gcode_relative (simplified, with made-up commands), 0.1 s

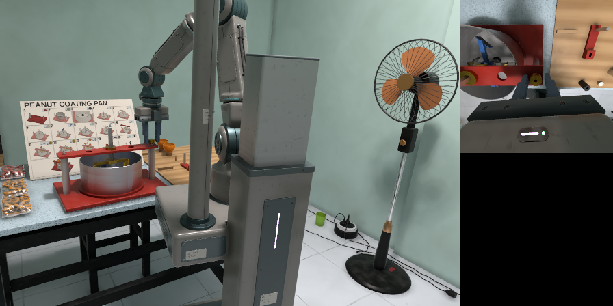R 389 197 170, 0 0 -100, 33 -94 0, 33. Base. Camera -785 360 489, 89 -36 -29, -35 -93 7

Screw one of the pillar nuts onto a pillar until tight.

G91 G1 X0.2 Y0.5 Z-0.2 A0.1 B0.0 C12.1 S33.4
